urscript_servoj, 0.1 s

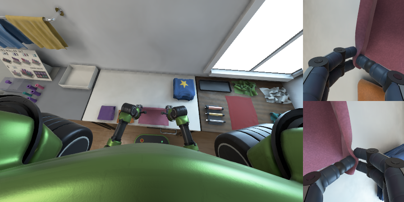R joints -15 -25 119 11 -91 16, 384 -120 878, 64 15 -75, 77 -13 63, 0, tips 0 -6 141, 12 9 145, -12 8 145. L joints -16 -24 118 11 -91 16, 385 113 875, 63 -17 -75, -77 -12 -62, 0, tips 0 11 144, 12 -3 147, -12 -3 146. Torso joints 718. Base. Head 3 66. Camera 90 3 1701, 41 2 -91, 5 -100 0
servoj([-0.2638, -0.4284, 2.0717, 0.1961, -1.5928, 0.2769]) # right
rq_move(255) # right
set_thumb([0.000, -0.006, 0.141]) # right
set_index([0.012, 0.009, 0.145]) # right
set_middle([-0.012, 0.008, 0.145]) # right
servoj([-0.2812, -0.4179, 2.0572, 0.1984, -1.5912, 0.2738]) # left
rq_move(255) # left
set_thumb([0.000, 0.011, 0.144]) # left
set_index([0.012, -0.003, 0.147]) # left
set_middle([-0.012, -0.003, 0.146]) # left
set_torso([0.718])
set_base([0.000, 0.000, 0.0000])
set_head([0.0489, 1.1506])

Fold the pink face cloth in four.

servoj([-0.3137, -0.5432, 2.0892, 0.1619, -1.4258, 0.2536]) # right
set_thumb([0.000, 0.008, 0.133]) # right
set_index([0.012, -0.006, 0.138]) # right
set_middle([-0.012, -0.006, 0.138]) # right
servoj([-0.3367, -0.5296, 2.0775, 0.1640, -1.4317, 0.2472]) # left
set_thumb([0.000, -0.013, 0.132]) # left
set_index([0.012, 0.017, 0.136]) # left
set_middle([-0.012, 0.016, 0.136]) # left
